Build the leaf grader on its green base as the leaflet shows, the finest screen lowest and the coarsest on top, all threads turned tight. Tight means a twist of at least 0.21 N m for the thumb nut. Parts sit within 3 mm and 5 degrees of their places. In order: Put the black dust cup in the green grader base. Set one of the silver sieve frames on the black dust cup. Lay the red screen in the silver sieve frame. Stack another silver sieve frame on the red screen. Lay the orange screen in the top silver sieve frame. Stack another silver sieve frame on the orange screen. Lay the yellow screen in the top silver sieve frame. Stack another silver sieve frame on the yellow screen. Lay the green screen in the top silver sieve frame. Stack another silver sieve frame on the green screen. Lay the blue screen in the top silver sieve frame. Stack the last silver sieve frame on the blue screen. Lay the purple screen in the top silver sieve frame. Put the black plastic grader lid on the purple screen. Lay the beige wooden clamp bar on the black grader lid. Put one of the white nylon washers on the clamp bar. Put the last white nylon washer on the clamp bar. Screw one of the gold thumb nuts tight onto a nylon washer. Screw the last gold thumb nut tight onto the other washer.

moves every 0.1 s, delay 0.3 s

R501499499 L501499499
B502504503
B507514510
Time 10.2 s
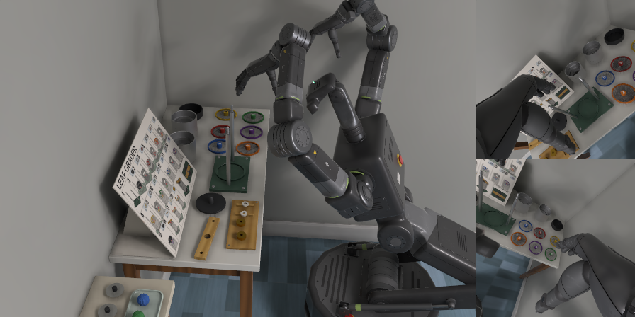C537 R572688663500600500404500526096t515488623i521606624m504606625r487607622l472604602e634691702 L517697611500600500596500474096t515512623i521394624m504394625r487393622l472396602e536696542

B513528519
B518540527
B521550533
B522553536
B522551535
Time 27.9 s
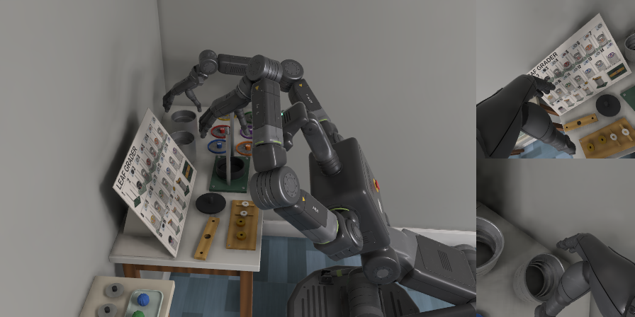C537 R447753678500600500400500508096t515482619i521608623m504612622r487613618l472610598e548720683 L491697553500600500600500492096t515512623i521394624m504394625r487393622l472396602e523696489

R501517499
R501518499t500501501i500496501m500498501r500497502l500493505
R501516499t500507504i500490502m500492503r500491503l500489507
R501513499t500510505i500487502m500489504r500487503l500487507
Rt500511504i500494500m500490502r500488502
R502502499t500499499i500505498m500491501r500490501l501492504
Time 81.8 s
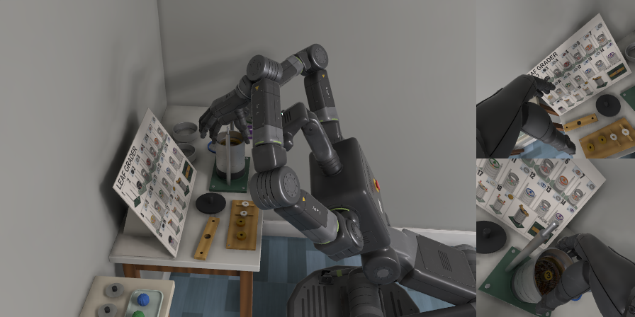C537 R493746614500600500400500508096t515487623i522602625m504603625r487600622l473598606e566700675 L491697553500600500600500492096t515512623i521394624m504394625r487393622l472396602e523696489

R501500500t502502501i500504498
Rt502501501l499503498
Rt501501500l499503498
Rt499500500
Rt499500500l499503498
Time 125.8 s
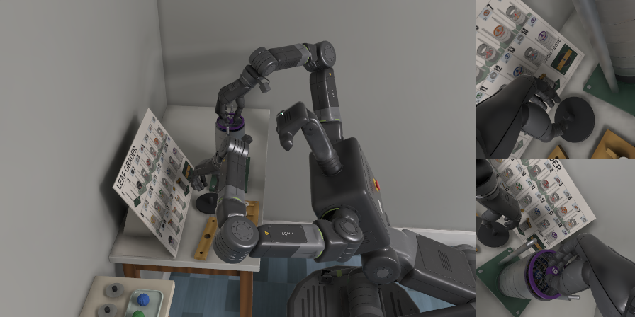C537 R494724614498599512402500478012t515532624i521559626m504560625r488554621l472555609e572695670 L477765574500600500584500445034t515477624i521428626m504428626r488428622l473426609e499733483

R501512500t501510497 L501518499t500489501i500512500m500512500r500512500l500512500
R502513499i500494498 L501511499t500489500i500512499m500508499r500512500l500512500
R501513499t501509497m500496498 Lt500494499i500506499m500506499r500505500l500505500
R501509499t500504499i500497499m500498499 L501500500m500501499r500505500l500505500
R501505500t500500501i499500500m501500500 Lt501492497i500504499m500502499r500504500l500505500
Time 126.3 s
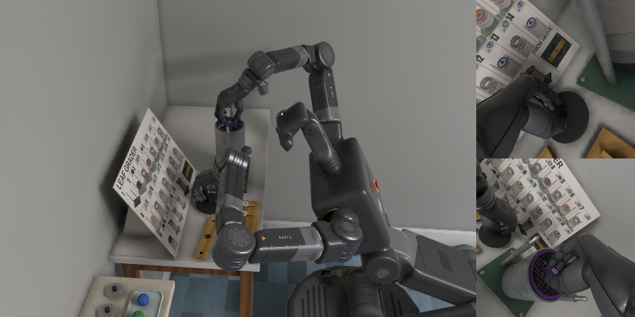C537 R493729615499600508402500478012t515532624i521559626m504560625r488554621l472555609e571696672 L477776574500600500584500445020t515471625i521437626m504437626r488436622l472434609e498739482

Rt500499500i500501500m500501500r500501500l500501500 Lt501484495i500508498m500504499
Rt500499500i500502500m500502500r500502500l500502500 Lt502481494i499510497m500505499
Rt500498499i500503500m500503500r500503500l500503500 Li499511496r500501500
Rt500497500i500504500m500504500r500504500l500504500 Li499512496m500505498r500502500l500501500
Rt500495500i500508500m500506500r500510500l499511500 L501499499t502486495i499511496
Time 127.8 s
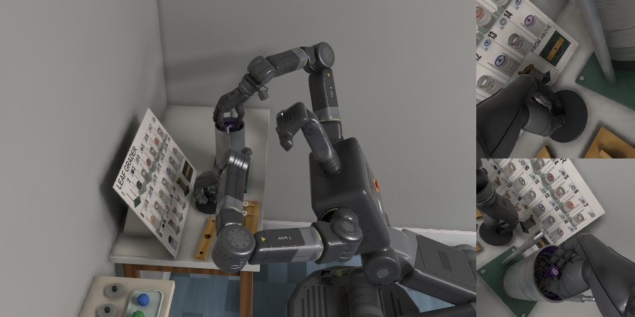C537 R493732615499600508402500478027t515526624i521568626m504568625r488568621l472570609e571697673 L477776574500600500584500445011t515466624i521440625m504441625r488446622l472443609e498739482

R502467518 L497448509500501500500
R502468534 L495442516t502487496i500510497m500504498
R502474547499500500500 L493444520500502500500t502485495m500505498
R501482556498500500500 L492445523500503500500i500511497
R501490559498500500500 L492445524500503501500t502484495i499512496m500506498r500501500l500501500e506474534
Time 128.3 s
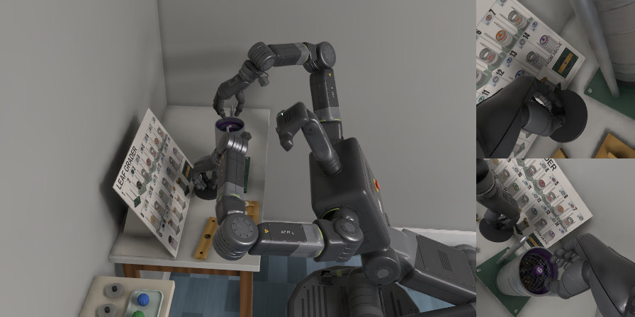C537 R494720619498600508402500478027t515526624i521568626m504568625r488568621l472570609e572696672 L476760577500600500583500444011t515466624i521440625m504441625r488446622l472443609e499732485

R501498559498500499500 L493445526500503501500t501485495e509473538
R502503559498500499500 L495446528500504501500e511475542
R501506559498500500500 L499452532501504500500t501487496i499509497m501504498e513477546
R501507558498500500500 L504458536501503500500t501489497i500508497e518476549
R501509558498500499500 L516468542t501490497e524475547
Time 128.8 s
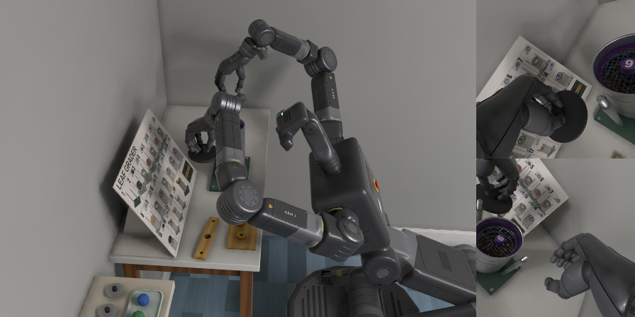C537 R494715648499600504402500478027t515526624i521568626m504568625r488568621l472570609e576706682 L472732589500600499580500440010t515466624i521440626m504442625r488446622l472444609e502718502

R501510557 L527480543500501501500t501490497m500504498e529474540
R502510557 L538492536t501490497e529475525
R502510554500500500500 L544500525e522481512
R501508542 L539505513t501489497e511490502
R500505529 L529506505e504496499
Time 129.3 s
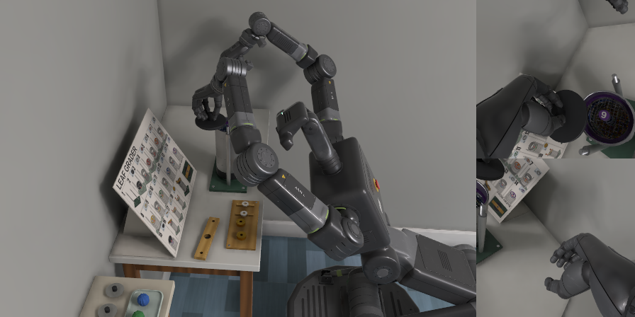C537 R494720679500600500402500478027t515526624i521568626m504568625r488568621l472570609e578718691 L480716610500600499577499437010t515466624i522440625m504442625r488447622l472444609e513705524

R500502514 L515504500e501499499
hold
hold
hold
hold
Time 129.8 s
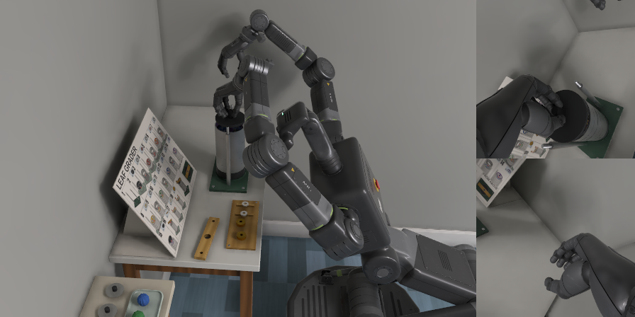C537 R495724695500600500403500478027t515526624i521568626m504568625r488568621l472570609e577723693 L494719615500600500578500437010t515466624i522440625m504442625r488447622l472444609e519699526

hold
hold
R501498498
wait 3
L501500499500500499500
L500502499499500498500
L499505499
L499508499500500499500
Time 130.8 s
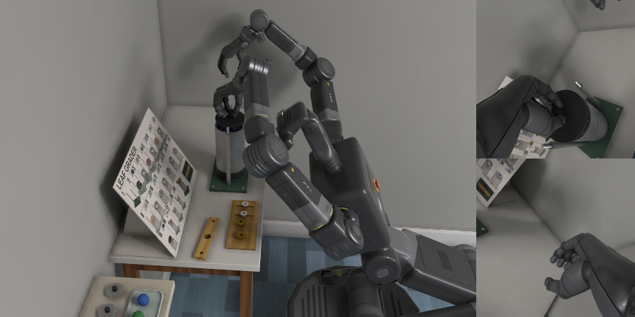C537 R495723695500600500403500478027t515526624i521568626m504568625r488568621l472570609e577722693 L494719615500600500578500437010t515466624i522440625m504442625r488447622l472444609e519699526

L500509499
L501508499t501492498i499506499m500503499
L501505499t500497499i500502499m500501499
L501502499t500501500i500499500m500499500r500499500l500499500
L501500499t500501500m500499500r500498500l500498500
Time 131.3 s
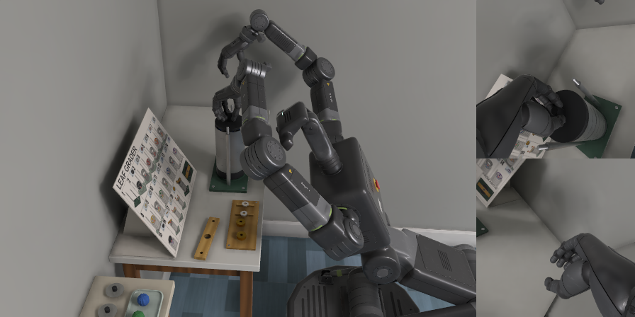C537 R495723695500600500403500478027t515526624i521568626m504568625r488568621l472570609e577722693 L493723615502600499577498437010t515466624i522440625m504442625r488447622l472444609e517701526

Lt500502500i500498500m500498500r500497500l500497500
Lt500502500i500498500m500497500r500497500l500497500
Lt500506500i500494500m500494500r500493500l500493500
Lt500506500i500494500m500493500r500491500l499488500
Lr500490500l500491500
Lt500502500m500496501r500492500l501493500
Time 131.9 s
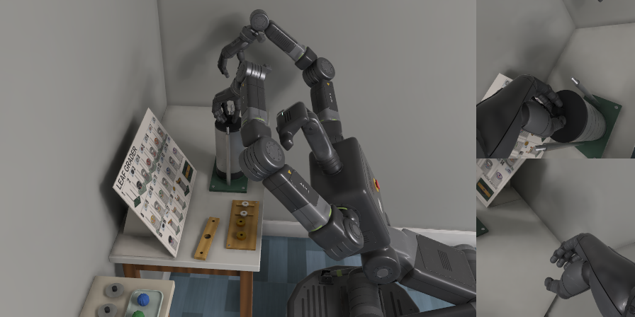C537 R495723695500600500403500478027t515526624i521568626m504568625r488568621l472570609e577722693 L493724616502600499577498437016t515469625i522438626m504440625r488444622l472442609e517701525

L501497498i499499500l501497500
L502490498m500499500
L501483498
L501479497
L498480492t500502500i500498500m500498500r500498500l500498500
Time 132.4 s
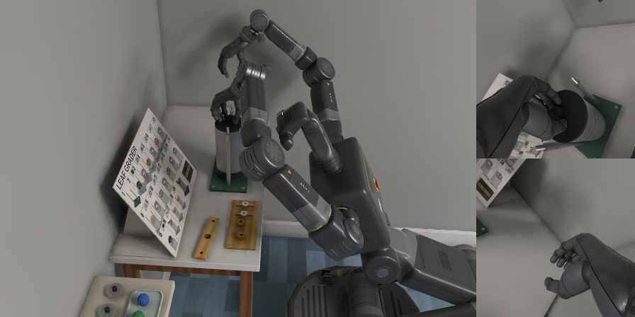C537 R495723695500600500403500478027t515526624i521568626m504568625r488568621l472570609e577723693 L493724615502600499577498437028t515475625i521432626m504432626r488432622l472430609e517701525

L494484477t500507500i500492500m500492500r500492500l500492500
L489488462500500500500t500511500i500489500m500489500r500489500l500490500
L487497450500499500500t500509500l500491500e484508461
L486507446500498500500i500496500e483513454
L488518447500496500500r500499500e486514451
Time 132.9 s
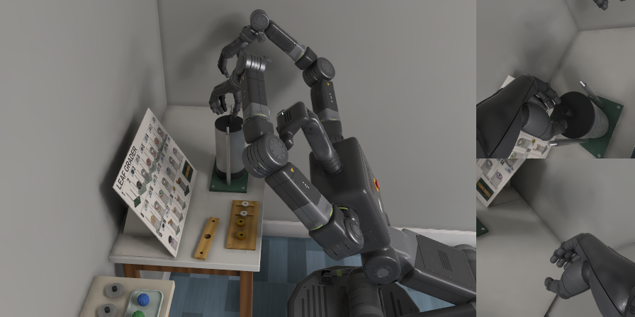C537 R495723695500600500403500478027t515526624i521568626m504568625r488568621l472570609e577722693 L492716612502600499577498437033t515477625i521429626m504429625r488429622l472427609e518700525

L490525449500493500500e486519453
L493529451500491500500e486524456
L493532452500490501500
L493534454500489501500
L494534454499488500500
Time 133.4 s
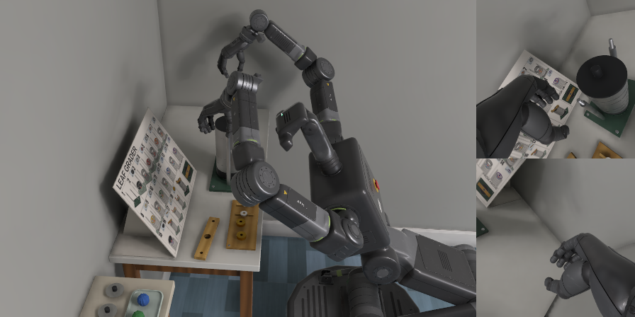C537 R495723695500600500403500478027t515526624i521568626m504568625r488568621l472570609e577723693 L485721587502600500581498441050t515486625i521421626m504420625r488420622l472418609e511705500

L494535454499487500500
L493536454500487500500
L494536455500489501500e509521461
L494536455500489500500e511522462
L494535455500491500500e513524463
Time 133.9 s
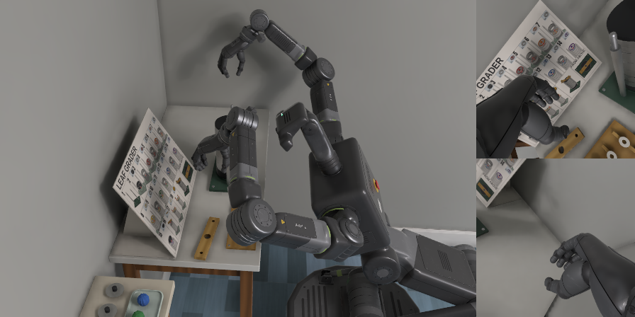C537 R495723695500600500403500478027t515526624i521568626m504568625r488568621l472570609e577723693 L481739563501600500591499459050t515486625i521421626m504420625r488420622l472418609e509717478

L493536455500492500500e514528464
L493536456499495501500e517528465
L494533458499497501500e520527467
L496525467500499500500
L498518477
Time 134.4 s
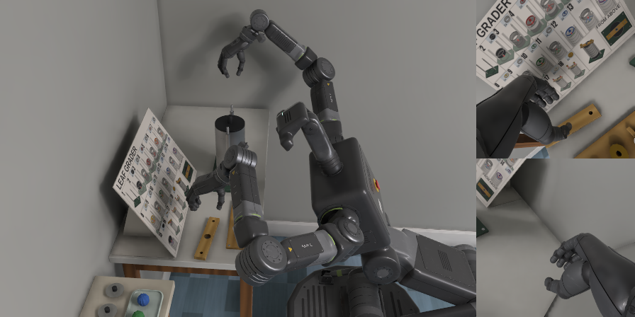C537 R495723695500600500403500478027t515526624i521568626m504568625r488568621l472570609e577723693 L477758541500600501597500476050t515486625i521421626m504420625r488420622l472418609e515729458

L499507488
hold
hold
hold
hold
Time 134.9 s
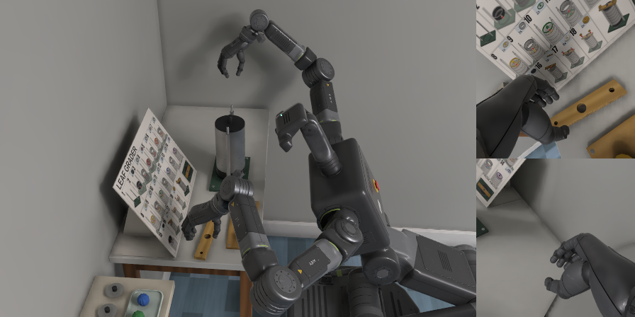C537 R495723695500600500403500478027t515526624i521568626m504568625r488568621l472570609e577723693 L475770526500600500598500478050t515486625i521421626m504420625r488420622l472418609e523739446

L501506500
L501513500
R501498499 L501518500
L501519500t500497500i500503500m500502500r500503500l500502500
L501518500t500491500i500509500m500508500r500508500l500507500
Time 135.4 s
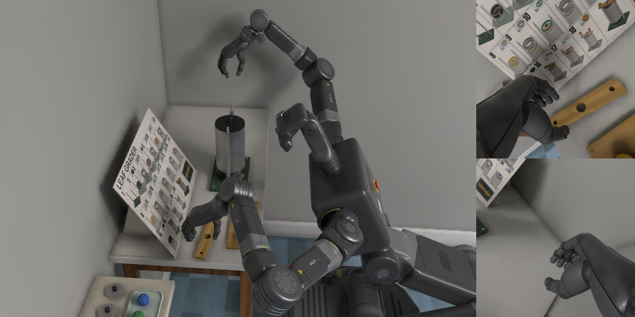C537 R495723695500600500403500478027t515526624i521568626m504568625r488568621l472570609e577723693 L475771526500600500598500478050t515486625i521421626m504420625r488420622l472418609e523740446

L501514499t500488500i500512500m500512500r500512500l500511500
L501507499t500488500i500512500m500512500r500512500l500511500
L501502499t500496500i500506500m500505500r500505500l500506500
Lt500498499i500503499m501500500r500501500l500506500
Lt501490497i500505498m500500499r500501499
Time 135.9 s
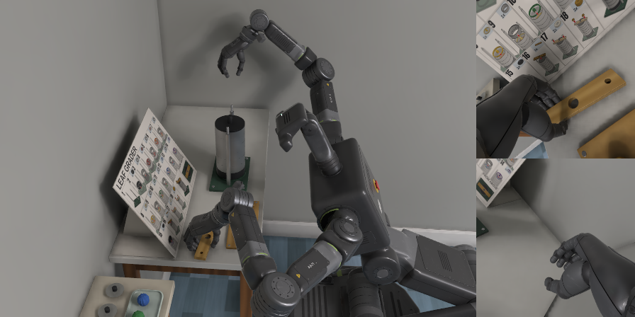C537 R495723695500600500403500478027t515526624i521568626m504568625r488568621l472570609e577723693 L475780526500600500598500478033t515477625i521430626m504429625r488429622l472426610e522744445

Lt501483496i500508498m500502499r500502499
R502497499 L501498499t502481496i500509498m500504499
R503492499e503492500 L501492499500500501500t501482496i500510498l500501500e500498501
R504485498500500501500e506483499 L501485499i500511497m500505498e501495502
R504479498e508475498 L502479500e502490503
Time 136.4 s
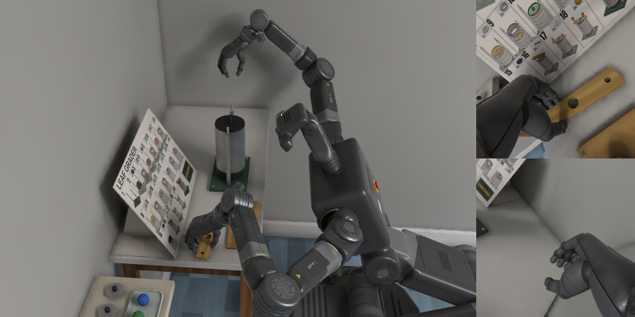C537 R495723695500600500403500478027t515526624i521568626m504568625r488568621l472570609e577723693 L475780526500600500598500478030t515476624i521432626m504431625r487432621l472434610e522744445

R504477499500500501500e508470497 L502478499500500501500e503487503
R502473499e507466496 L501473499e504484504
R502469499e505463495 L501469499e504482504
R501472499e505465496 L501472499e505481504
R501475499e506466496 L501476500e507480504
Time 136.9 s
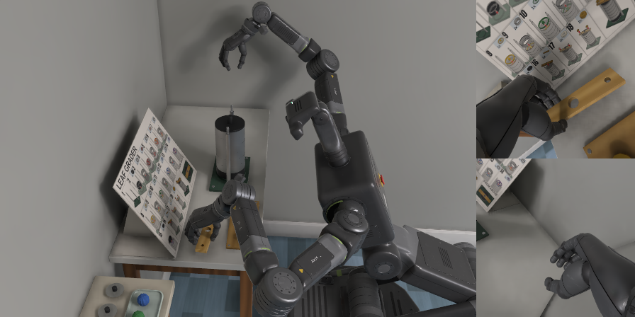C537 R496714695499600500403499478027t515526624i521568626m504568625r488568621l472570609e580714692 L475771526499600500598501478029t515475624i521432626m504431625r487432621l472435610e523740446

R501476499e506467496 L500476499e507479503
R500476499e505468496 L500477499e507479503
R500477499e504470497 L501478499e507479503
R500477499e504470497 L501477500e507479503
R501476499e504469496 L501475500e507478504
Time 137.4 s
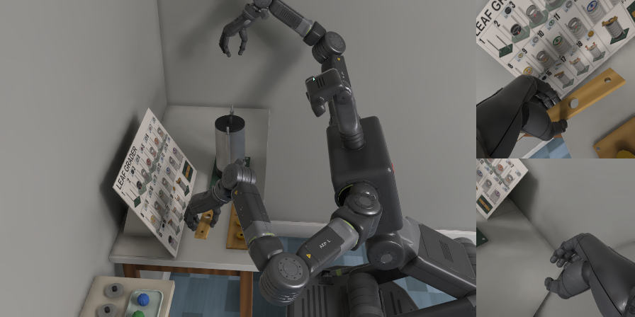C537 R497701695499600500403499478027t515526624i521568626m504568625r488568621l472570609e583696690 L475758526499600500598501478029t515475624i521432626m504431625r487432621l472435610e527730448

R501476499e503469496 L501476499e506479504
R500475499e502470496 L500476499e506480504
R500476499e502471496 L500477499e506480504
R500476499e502471496 L500477499e506480504
R500477499e502471496 L500478499t499483495i499511497m501504499e506480503
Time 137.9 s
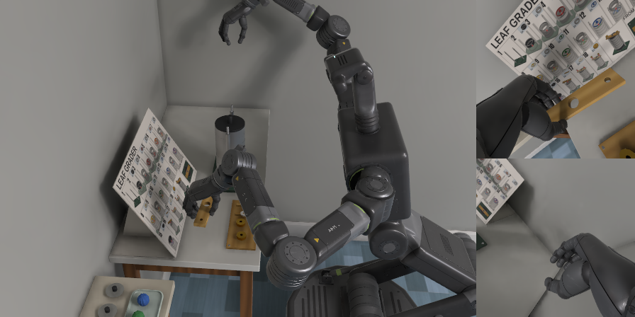C537 R496689695499600500403499478027t515526624i521568626m504568625r488568621l472570609e585680688 L475746526499600500598501478029t515476624i521432626m504431625r487432621l472435610e530719450

R500478499e501473496 L501478499e505481504
R500479499e500475497 L501479499e505482504
R500478499e500475497 L500478499e504482504
R500478499e499475496 L500478499e504483504
R500480499e499477497 L501481499e503485504
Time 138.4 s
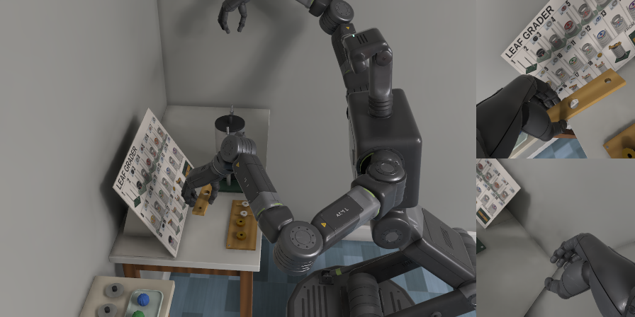C537 R496678695499600500403499478027t515526624i521568626m504568625r488568621l472570609e586665686 L475735526499600500598501478029t515476624i521432625m504431625r487432621l472435610e533709452

R500481499500500499500e499479497 L501482499e503486504
R500479499e498478497 L500480499501500499500e503486505
R500480498e499477498 L500481499e503486505
R500485498e502480500 L501485499e503489505
R500490499e501487501 L501491499e502496505
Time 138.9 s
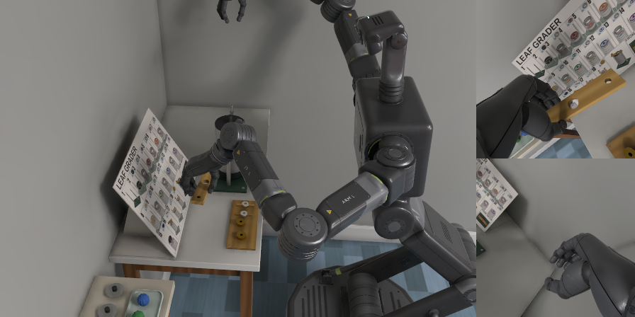C537 R495668695500600500403500478027t515526624i521568626m504568625r488568621l472570609e586653685 L475725526499600500598501478029t514476624i521432625m504431625r487432621l472435610e535701453

Le500503504
L500499499
R500498499
L501497499500500500500
hold
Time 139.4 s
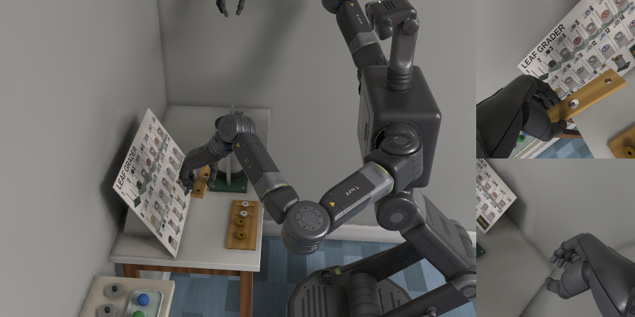C537 R495664695500600500403500478027t515526624i521568626m504568625r488568621l472570609e586645684 L475721526500600500598500478029t514476624i521432625m504431625r487432621l472435610e537697455

hold
R502498499 L503496507
L504495516
L507492531500499500500t501483496m500504499
L509490542500498500500
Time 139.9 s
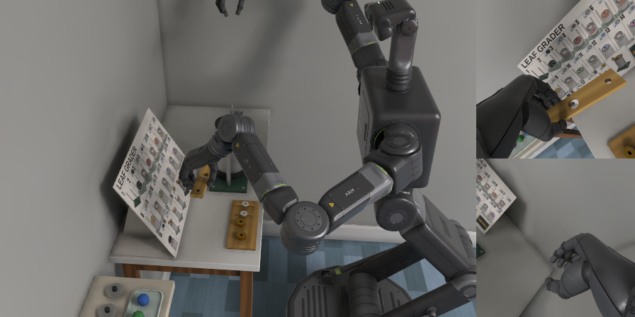C537 R495663695500600500403500478027t515526624i521568626m504568625r488568621l472570609e586645684 L475720526500600500598500478029t514476624i521432625m504431625r487432621l472435610e536698456

L511488549500498500500
L512488550500497500500
L512488551500496500500
L512489551501495500500e481489548
L512490551501495500500e485488547
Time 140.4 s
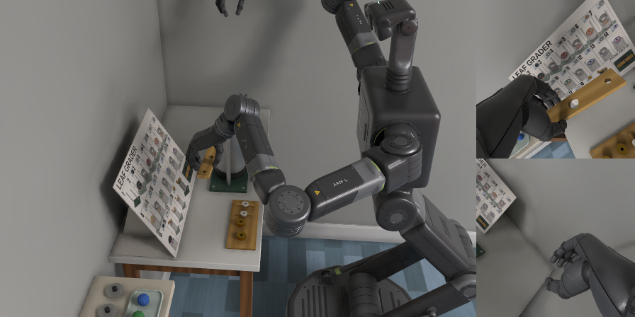C537 R495663695500600500403500478027t515526624i521568626m504568625r488568621l472570609e586646684 L479717546500600500598500480029t515476624i521432625m504431625r487432621l472435610e528696468

L512490551501496501500
L512491551501497501500e491483548
L512494551501497500500e494472545
L512496551e498469543
L512499551e501479546
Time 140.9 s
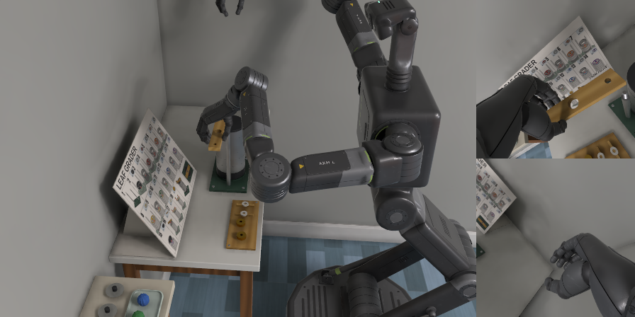C537 R495663695500600500403500478027t515526624i521568626m504568625r488568621l472570609e586645684 L484712572500600501599500488029t515476624i521432625m504431625r487432621l472435610e520691492

L512503550e503491548
L512509546e505490545
L509509535e506485533
L506506522e506483521
L503503509
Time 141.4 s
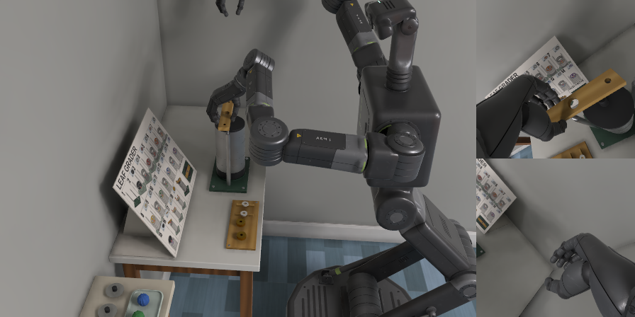C537 R495663695500600500402500478027t515526624i521568626m504568625r488568621l472570609e586645684 L490713599500600501600500490029t515476624i521432625m504431625r487432621l472435610e519680515

hold
hold
hold
hold
L502501499
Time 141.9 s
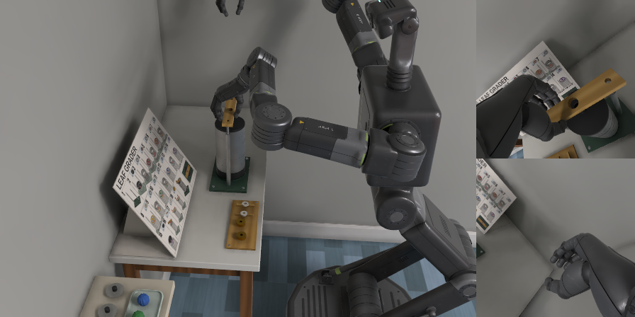C537 R495663695500600500403500478027t515526624i521568626m504568625r488568621l472570609e586645684 L492716607500600501600500490029t515476624i521432625m504431625r487432621l472435610e521675524

L502504499e501495502
L501506498e501492501
L500505498e501493501
L501506498
L501504499
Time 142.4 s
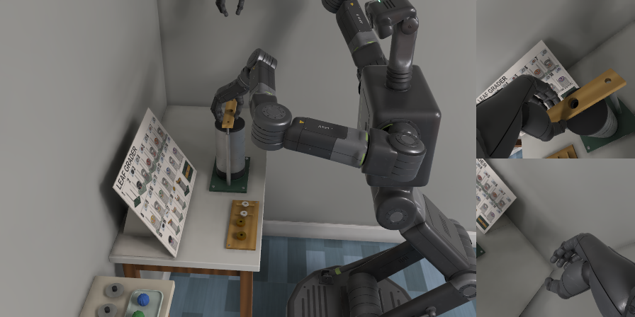C537 R495663695500600500403500478027t515526624i521568626m504568625r488568621l472570609e586645684 L492717607500600501600500490029t515476624i521432625m504431625r487432621l472435610e521675524

L501504499
hold
hold
hold
L501503498
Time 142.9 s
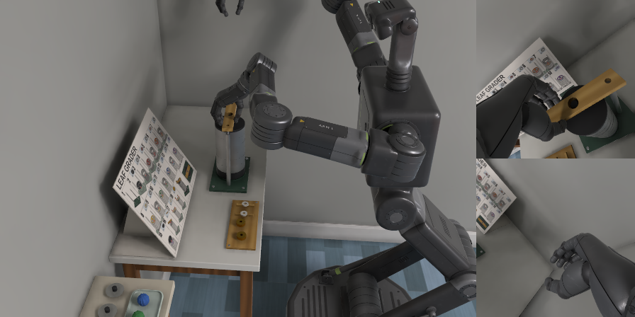C537 R495663695500600500403500478027t515526624i521568626m504568625r488568621l472570609e586645684 L492720607500600502600500490029t515476624i521432625m504431625r487432621l472435610e521674524

L501507498t502483496
L501510499
L501509499
L501506499
hold
hold
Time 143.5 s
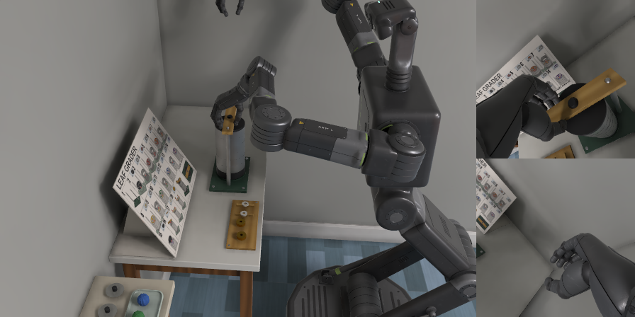C537 R495663695500600500403500478027t515526624i521568626m504568625r488568621l472570609e586645684 L492723607500600502600500490029t515476624i521432625m504431625r487432621l472435610e521676524

hold
L501498499499500500500t501491498i500505499m500502499r500501500
Lt499500500i500501500m500501500r500500501
Lt500501500i500499500m500499500r500499500l500499500
L501498498t500501500i500498500m500498500r500498500l500498500
L501493498t500501500i500497500m500497500r500497499l500497500
